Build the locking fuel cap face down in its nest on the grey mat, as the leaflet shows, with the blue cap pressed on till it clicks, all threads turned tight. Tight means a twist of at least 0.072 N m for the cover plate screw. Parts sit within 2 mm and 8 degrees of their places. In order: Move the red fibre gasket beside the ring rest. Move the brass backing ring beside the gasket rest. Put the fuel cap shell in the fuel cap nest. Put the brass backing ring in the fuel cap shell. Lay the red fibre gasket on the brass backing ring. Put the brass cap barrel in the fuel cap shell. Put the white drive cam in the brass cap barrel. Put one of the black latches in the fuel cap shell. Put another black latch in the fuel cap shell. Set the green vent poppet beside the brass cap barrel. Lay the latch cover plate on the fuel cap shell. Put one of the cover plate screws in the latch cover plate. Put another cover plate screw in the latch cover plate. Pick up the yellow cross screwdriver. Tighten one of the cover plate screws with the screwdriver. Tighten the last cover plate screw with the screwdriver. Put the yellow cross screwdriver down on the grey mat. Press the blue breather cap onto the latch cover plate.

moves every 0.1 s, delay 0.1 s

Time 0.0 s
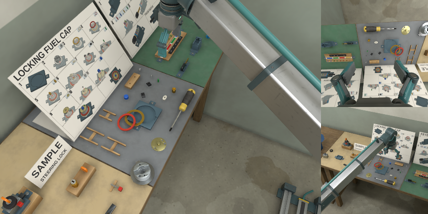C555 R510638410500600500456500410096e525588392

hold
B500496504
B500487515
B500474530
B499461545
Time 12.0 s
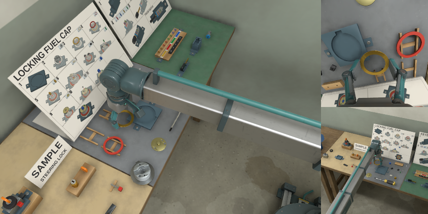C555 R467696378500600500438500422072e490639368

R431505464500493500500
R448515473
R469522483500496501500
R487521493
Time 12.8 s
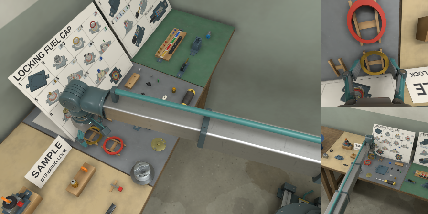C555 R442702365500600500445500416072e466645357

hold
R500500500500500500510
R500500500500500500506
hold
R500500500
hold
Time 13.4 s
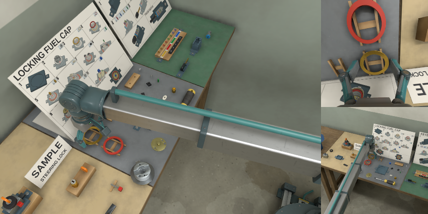C555 R442702364500600500445500416081e466645357

hold
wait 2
R500489499500501500500
R503477497500503500500
R516466488500506500500
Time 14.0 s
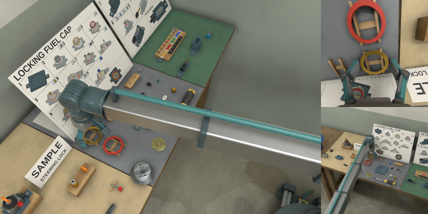C555 R442701364500600500445500416078e466645357

R531465477500509500486
R547474465500511500500
R557485457500511500500
R564495453500511500500
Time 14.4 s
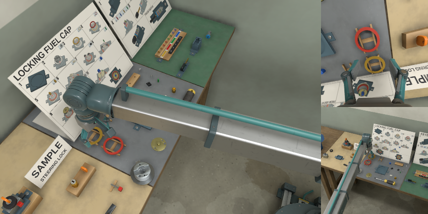C555 R452691357500600500438500422070e473635352

R566499452500511500500
R566500451499511500500
R564501453499510500500
R556501458499509499500
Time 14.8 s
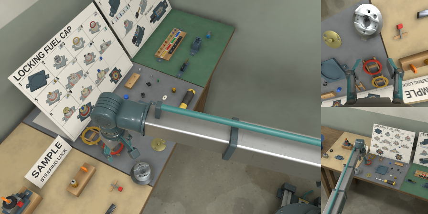C555 R472690342500600500429500430064e494634338

R546501465500507499500
R533500476500505499500
R522500484500503500500
R512500491500502500500
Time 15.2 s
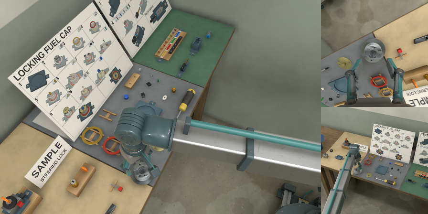C555 R486691332500600500424500435064e510635328

R507500495
hold
hold
hold
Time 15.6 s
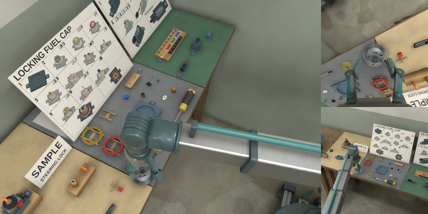C555 R489691330500600500423500437064e513635325

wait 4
R500508500
R500516500
R500523500
R500525500
